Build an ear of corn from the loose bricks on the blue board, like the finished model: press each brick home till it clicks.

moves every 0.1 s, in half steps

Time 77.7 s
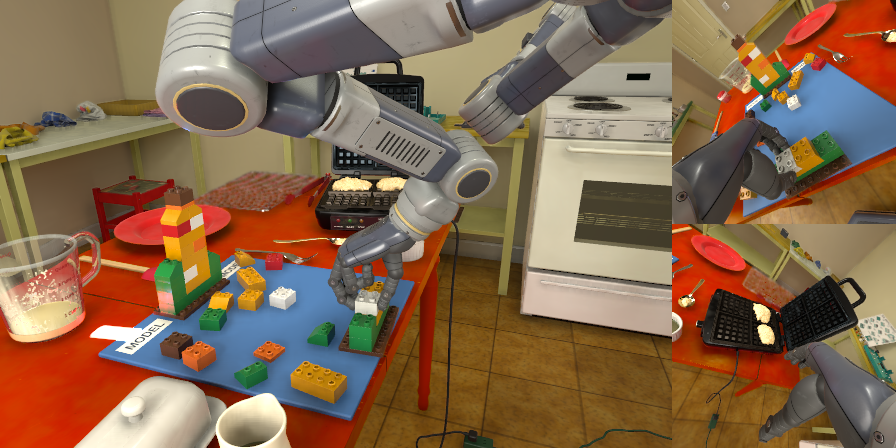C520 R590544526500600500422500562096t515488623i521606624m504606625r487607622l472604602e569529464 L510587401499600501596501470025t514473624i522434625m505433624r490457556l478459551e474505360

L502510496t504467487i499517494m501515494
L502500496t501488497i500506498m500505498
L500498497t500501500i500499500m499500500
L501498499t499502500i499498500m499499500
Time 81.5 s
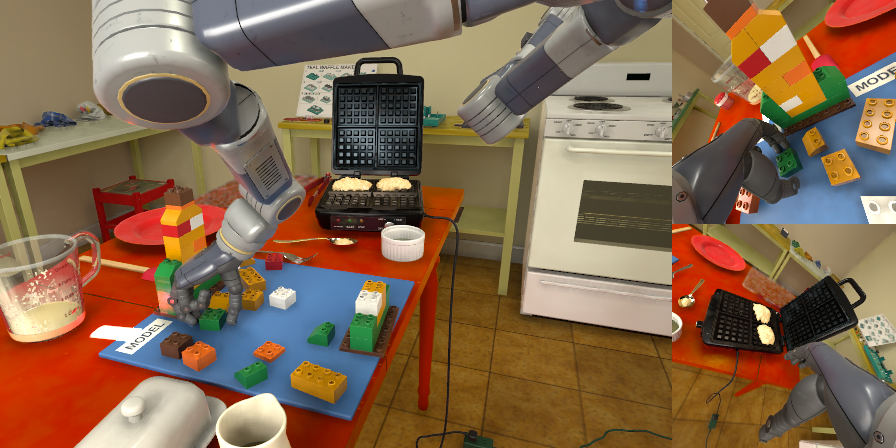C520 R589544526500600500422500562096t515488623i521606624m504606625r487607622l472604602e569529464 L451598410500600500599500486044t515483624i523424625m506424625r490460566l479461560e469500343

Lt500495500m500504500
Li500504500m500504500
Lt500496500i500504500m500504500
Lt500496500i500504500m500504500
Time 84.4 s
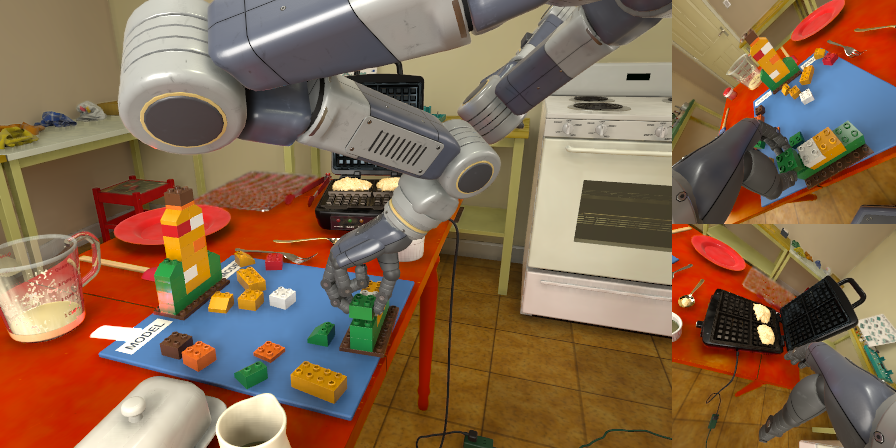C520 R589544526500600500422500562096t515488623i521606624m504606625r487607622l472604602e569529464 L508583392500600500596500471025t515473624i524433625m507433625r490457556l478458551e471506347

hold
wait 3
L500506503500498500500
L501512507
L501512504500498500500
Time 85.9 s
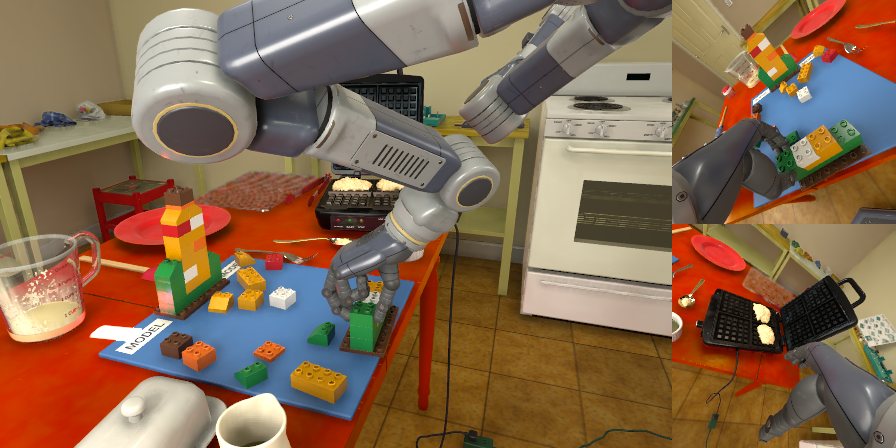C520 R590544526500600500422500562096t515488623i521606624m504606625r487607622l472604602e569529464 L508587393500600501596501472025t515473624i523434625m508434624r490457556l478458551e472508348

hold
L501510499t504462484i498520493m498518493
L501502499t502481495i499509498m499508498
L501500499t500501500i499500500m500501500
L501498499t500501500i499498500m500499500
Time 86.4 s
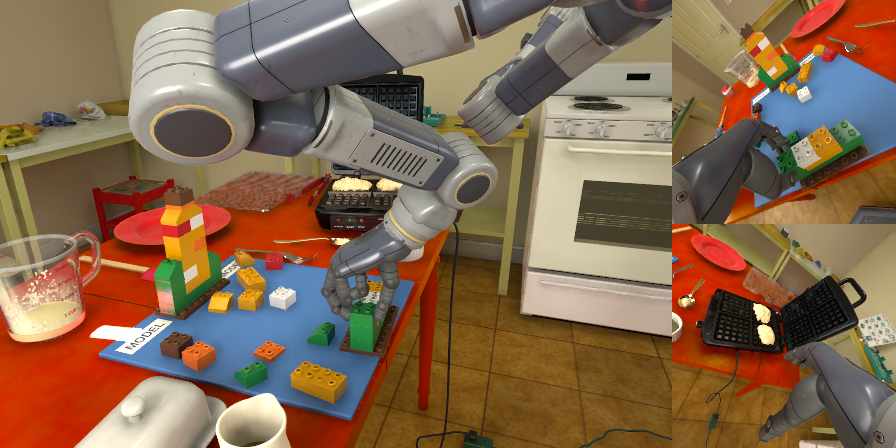C520 R589544526500600500422500562096t515488623i521606624m504606625r487607622l472604602e569529464 L508586393500600500596500472027t515475624i524433625m508433625r490457556l478458551e472508348

L503496497t500502500i500497500m500497500
L503492497t500502500i500496500m500496500
L501480499t500508500i500492500m500491500r500501502l500501501
L496468501500502500500t500507500i500494500m499493500r500502506l501502505e494478500
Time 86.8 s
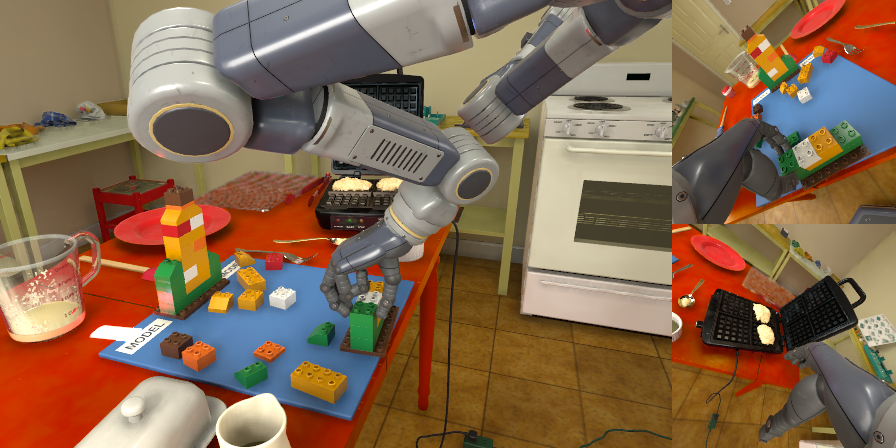C520 R590544526500600500422500562096t515488623i521606624m504606625r487607622l472604602e569529464 L508584393500600500596500472037t515479625i523428625m508427625r490457556l478458551e472508348

L477458510497510503500t500504500m499497500r500501504l501503505e485454495
L457456521496522504500m499500500r501503504l501501505e479430486
L437478532494538505500t500499500r501502504l500500503e478412479
L423504541491554508500l500500503
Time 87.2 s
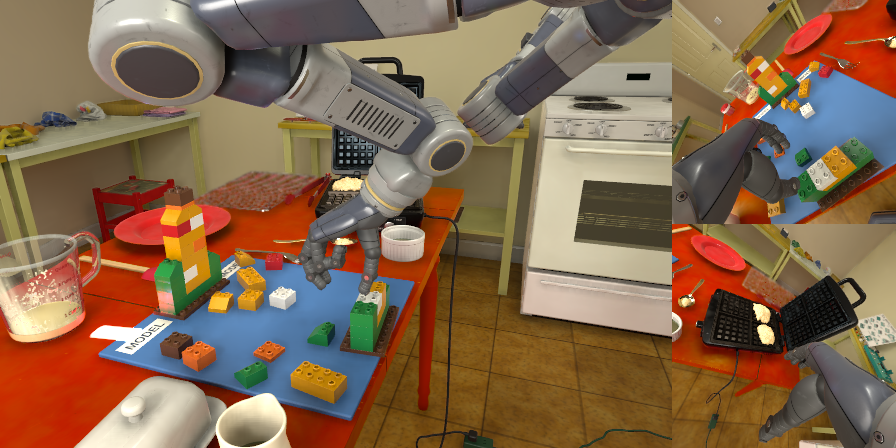C520 R590544526500600500422500562096t515488623i521606624m504606625r487607622l472604602e569529464 L499577398497600497590501456044t515483624i523424625m507424625r490460562l478460557e468494346

L418516544490562512500r500500502e490438468
L418518544491564514500r499499502e493468452
L418518541494566514500e498494439
L418518541494566514500e499506441
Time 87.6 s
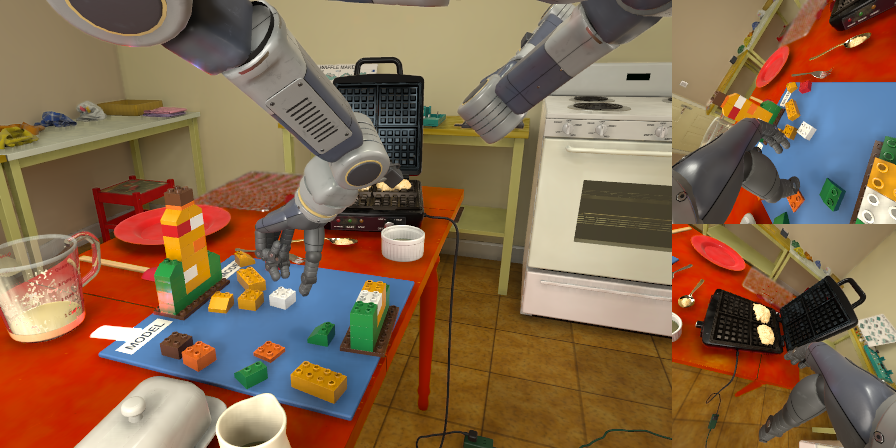C520 R589544526500600500422500562096t515488623i521606624m504606625r487607622l472604602e569529463 L481581408485599494559504420044t515483624i523424625m506424625r490460565l478461559e467485337

L418520541498566515500r500500501l501500501e501504463
L419520542501566516500
L424518538501562516500
L429518536502558514500
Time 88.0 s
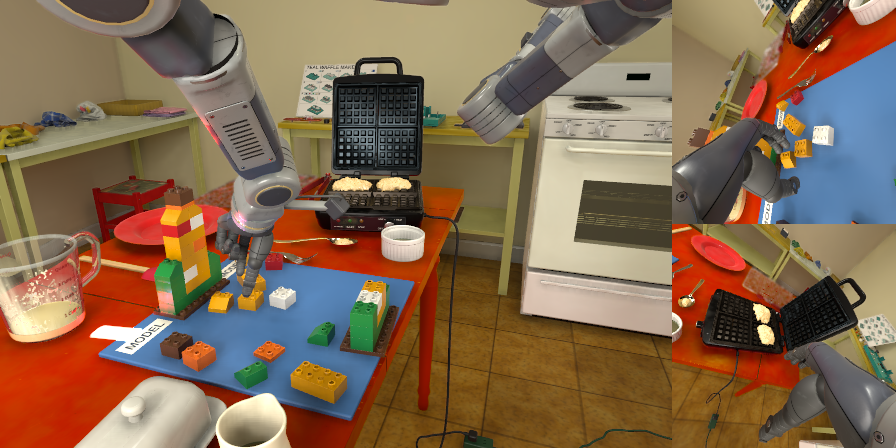C520 R589544526500600500422500562096t515488623i521606624m504606625r487607622l472604602e569529464 L464585416474597501520506402044t515482624i523424625m506424625r490460566l479461560e467483334

L442518529504550510500
L455520520504540507500
L471520513504528507500
L486520505503520506500
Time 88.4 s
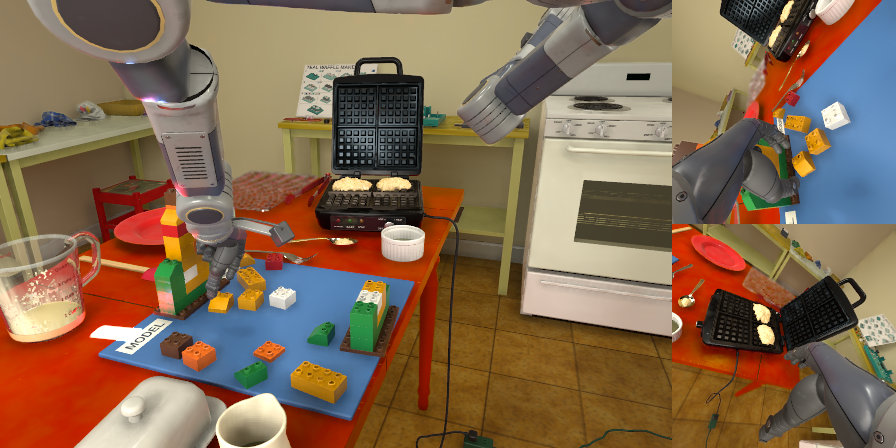C520 R589544526500600500422500562096t515488623i521606624m504606625r487607622l472604602e569529464 L452589422469594513483508402044t515482624i523424625m506424625r490460566l479461560e467489335

L496514501503512503500
L501506499
L503502497
L501500499
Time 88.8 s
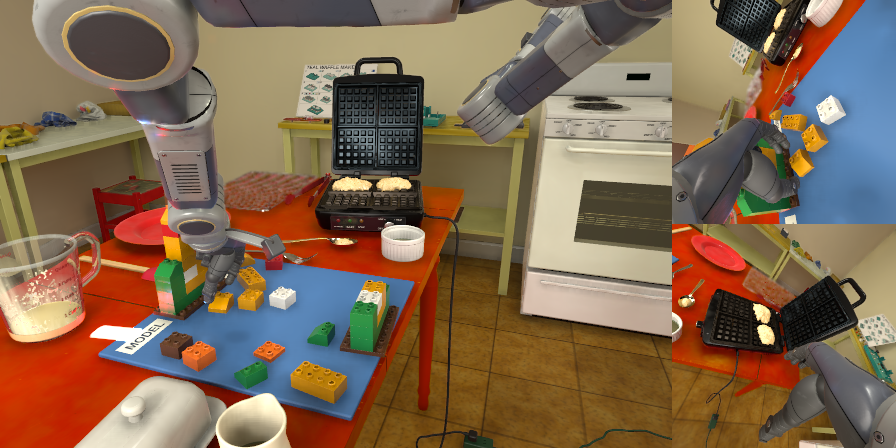C520 R589544526500600500422500562096t515488623i521606624m504606625r487607622l472604602e569529464 L451591423468594516477509403044t515482624i523424625m506424625r490460566l479461560e467492333

hold
hold
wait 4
L503498500
hold
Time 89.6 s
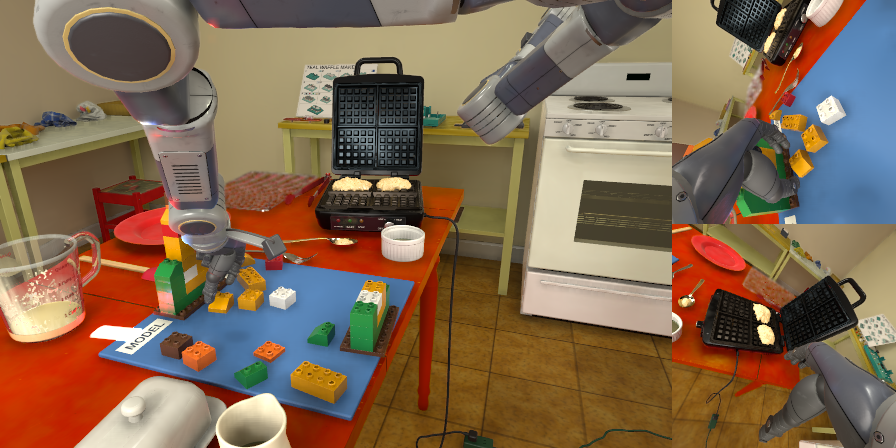C520 R589544526500600500422500562096t515488623i521606624m504606625r487607622l472604602e569529464 L451591423468594516478509403044t515482624i523424625m506424625r490460566l479461560e467492334

L501498499
hold
L501502499
L501514499
L503526497
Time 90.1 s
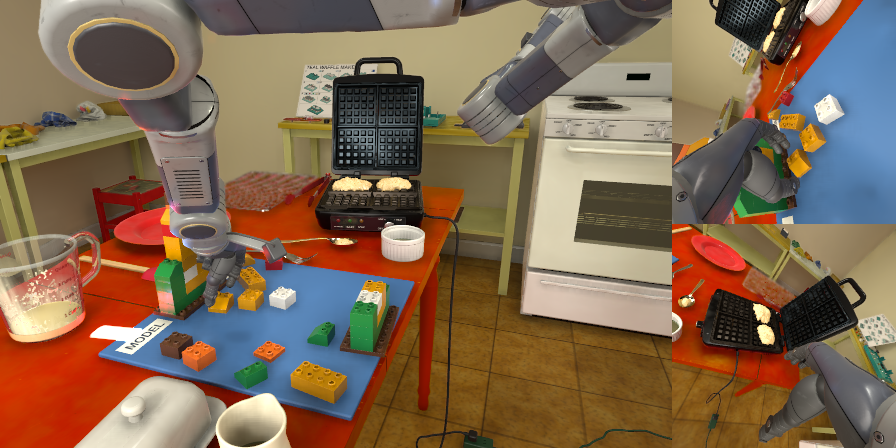C520 R589544526500600500422500562096t515488623i521606624m504606625r487607622l472604602e569529464 L451593423468594516478509403044t515482624i523424625m506424625r490460566l479461560e467494334

L504526499500502500500
L501522499
L501512499
hold
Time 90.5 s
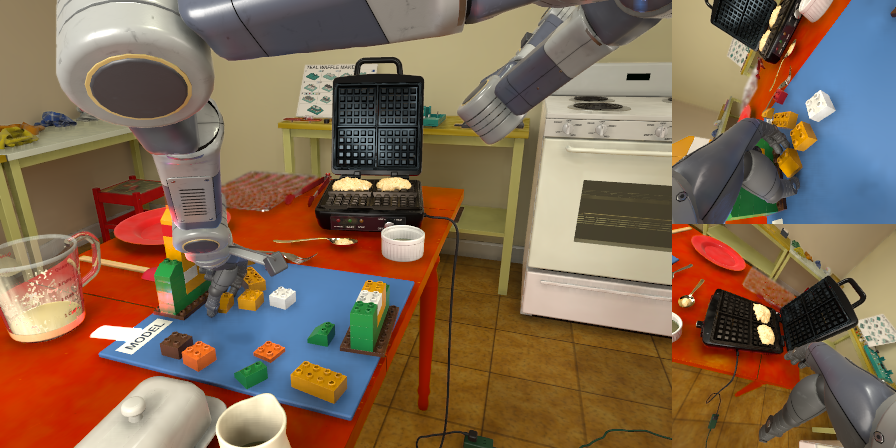C520 R589544526500600500422500562096t515488623i521606624m504606625r487607622l472604602e569529464 L451598423469594516477509403044t515482624i523424625m506424625r490460566l479461560e468498334

hold
Lt500495500i500505500m500505500
hold
Lt500495500i500505500m500505500
Lt500495500i500504500m500504500
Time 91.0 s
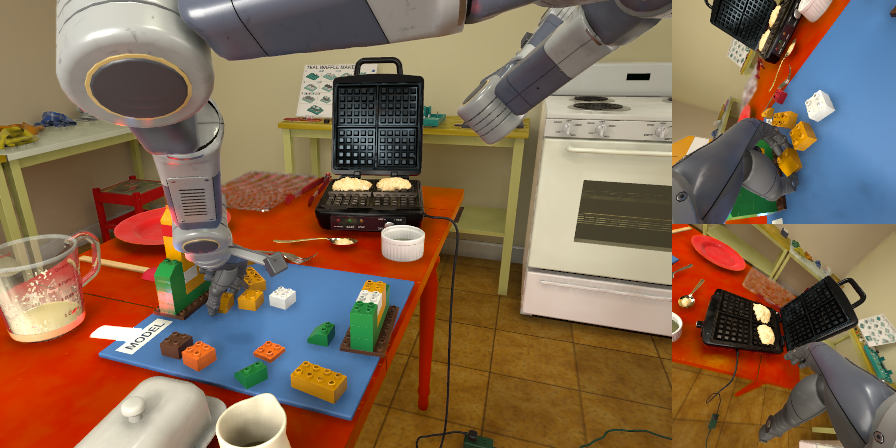C520 R589544526500600500422500562096t515488623i521606624m504606625r487607622l472604602e569529464 L451598423469594516477509403035t515478625i523429625m506429625r490460566l479461560e468498334

Lt501490498i500505499m500504499r500500499l500500499
Lt502475493i499512497m499511496r500500497l500500497
L502498485500486500500t503473491i498514496m499513495
L506500462500462500500t502484496i499509498m500508498r500500497l501500497
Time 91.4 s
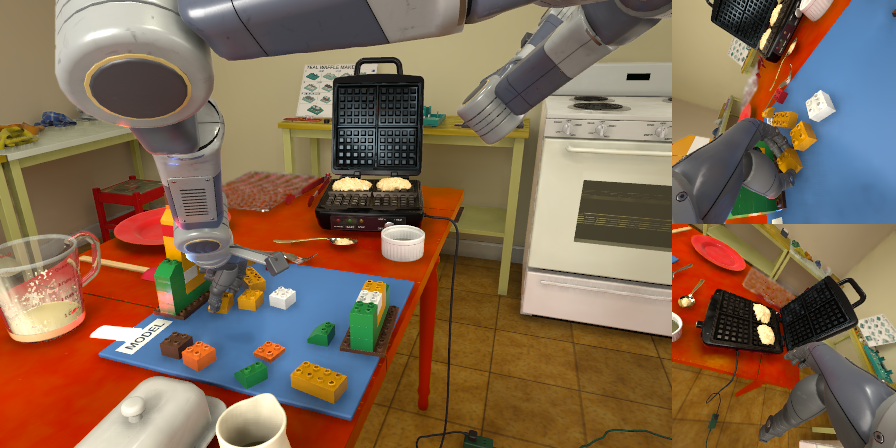C520 R589544526500600500422500562096t515488623i521606624m504606625r487607622l472604602e569529464 L451597422468594515481509402021t514469623i523433625m506433624r490460564l479461557e468498333

L509502442500444500500t502496499i500504499m500503499r500500497e506510456
L511504432500436500500t502500500i500502500m500501500r500500497l501499498e510520455
L509504442500446500500t502502500i500501500m500501500r500500497l500500498
L507504463500466500500t502502501m500500501r500500497l500500498
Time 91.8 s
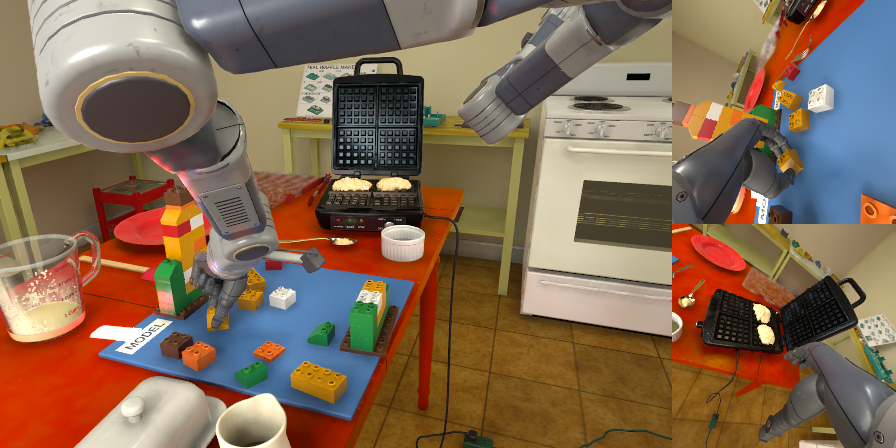C520 R590544526500600500422500562096t515488623i521606624m504606625r487607622l472604602e569529464 L453597410465594501522509403022t514470623i524433625m506433625r490460560l479460555e470501323

L504504480500482500500t502503501i500501500r500499498l500499498
Lt502504501i500501500m500499500r500498500l500499500
Lt501504501i500501500r500499502l500500502
Lt501504501r500500503
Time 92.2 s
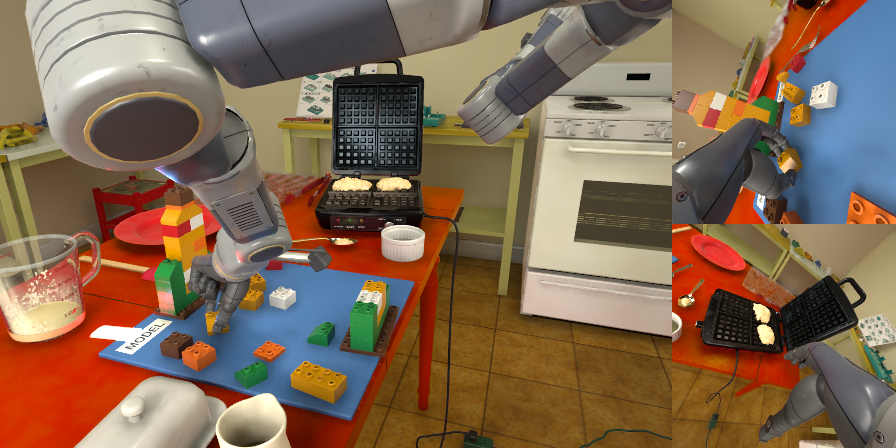C520 R589544526500600500422500562096t515488623i521606624m504606625r487607622l472604602e569529464 L453597408465593499529509405026t515472624i524431626m506431625r490459560l478459554e471503322

Li500501500l501501502
Lr500500502l501501502
Lt500502500r500500502
hold
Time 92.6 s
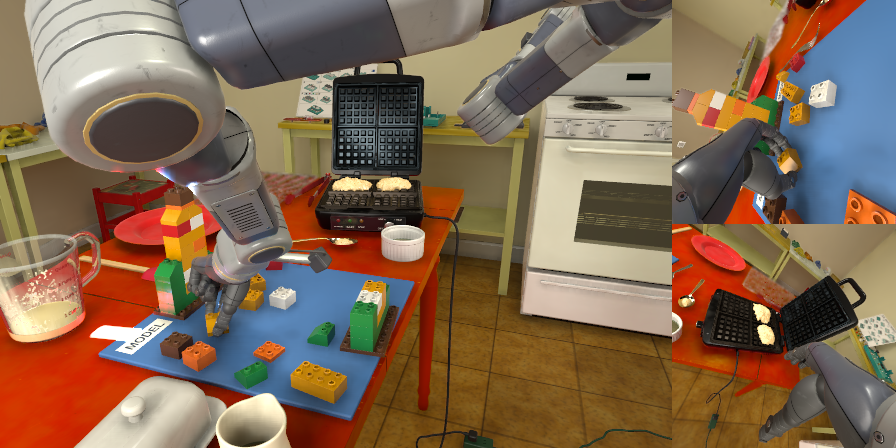C520 R589544526500600500422500562096t515488623i521606624m504606625r487607622l472604602e569529464 L454597407465594498529509405028t515474624i524431626m506431625r490459563l479461557e471503321

Lt500501500l500500501
hold
Lt500499500i500499500r500500499l500500499
Lt500501500i500498500m500498500l500500499
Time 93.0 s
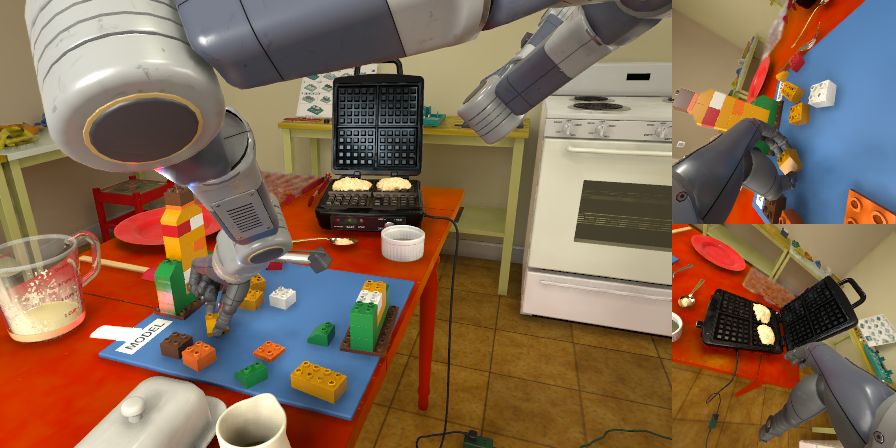C520 R589544526500600500422500562096t515488623i521606624m504606625r487607622l472604602e569529464 L454598407465594498529509405029t515475624i524431626m506431625r490459563l479461557e471503321

Lt500503500i500497500m500497500
Lt500505500i500496500m500495500
Lt500506500i500493500m500495500r500500501l500500501
Lt501506500i500495500r500500502l500500502
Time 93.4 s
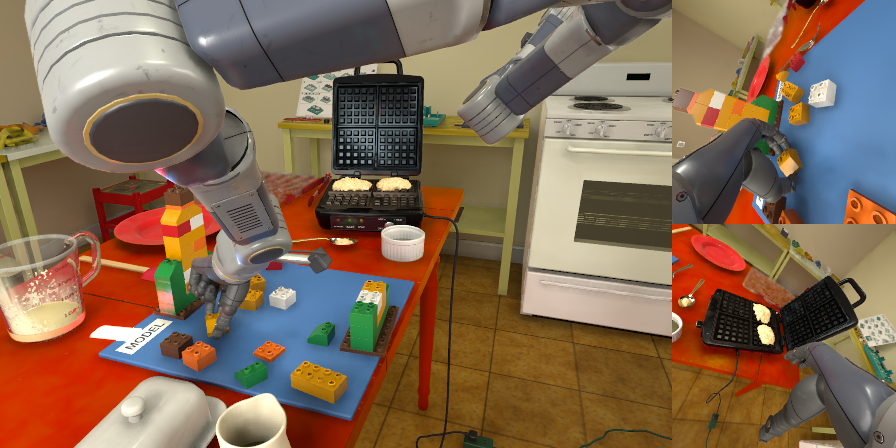C520 R589544526500600500422500562096t515488623i521606624m504606625r487607622l472604602e569529464 L454598407465594498529509405038t514479624i524426626m506426625r490459563l479461557e471503321

Lt501506501
Lr500500502l500500502
Lt501504501
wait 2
L501498499
L501496499
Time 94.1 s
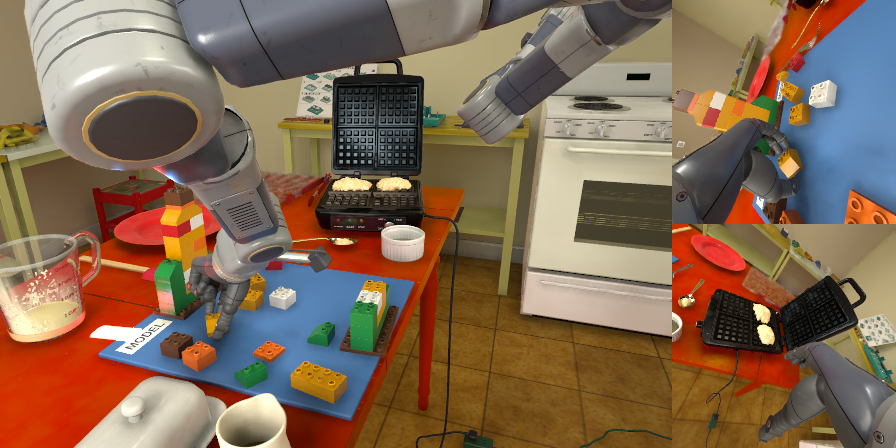C520 R589544526500600500422500562096t515488623i521606624m504606625r487607622l472604602e569529464 L454597407465594498529509405045t515484625i524423626m506424625r491460565l478461559e471503322

L501490499
L500482497t500499500r500500501
L505472490500502500500
L514464479500508497500t500498499
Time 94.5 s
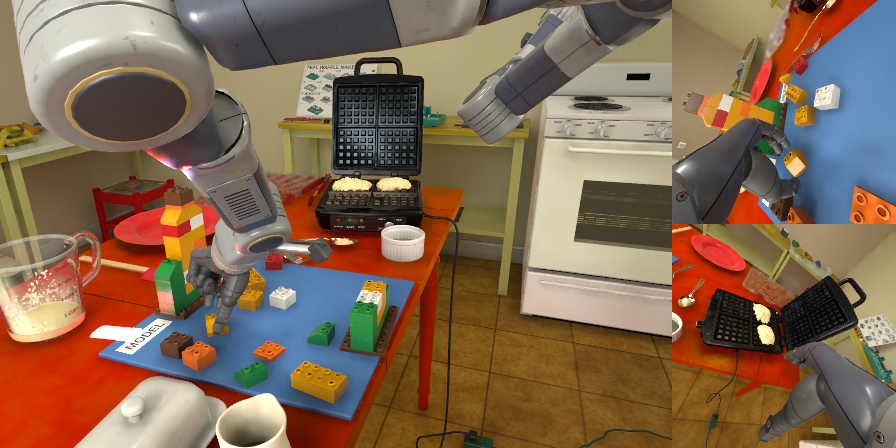C520 R589544526500600500422500562096t515488623i521606624m504606625r487607622l472604602e569529464 L454593406465594499528509404045t515484625i524423626m506424625r491460566l478461559e470500320

L520466465499522493500
L524478453498540489500
L528490444498552483500
L528494442496560481500
